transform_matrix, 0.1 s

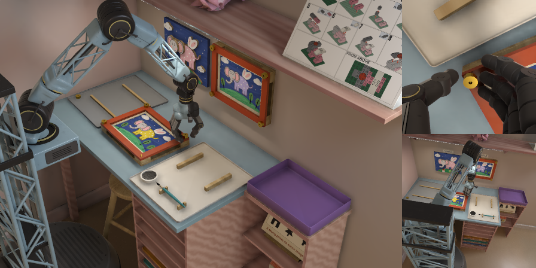R 649 -198 69, 0 0 -100, -87 49 0, 34, tips 0 -29 175, 30 28 178, 0 28 178, -30 28 178. Base. Camera -567 -1776 1482, 52 63 -58, 77 -64 0
matrix: -0.493 -0.870 0.002 0.649 -0.870 0.493 0.003 -0.198 -0.003 0.000 -1.000 0.069; gripper: 0.034; thumb: 0.000 -0.029 0.175; index: 0.030 0.028 0.178; middle: 0.000 0.028 0.178; ring: -0.030 0.028 0.178
base: 0.000 0.000 0.000

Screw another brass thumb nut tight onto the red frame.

matrix: -0.495 -0.869 0.002 0.648 -0.869 0.495 0.003 -0.198 -0.004 0.000 -1.000 0.068; gripper: 0.020; thumb: 0.000 -0.021 0.175; index: 0.030 0.020 0.178; middle: 0.000 0.020 0.178; ring: -0.030 0.020 0.178
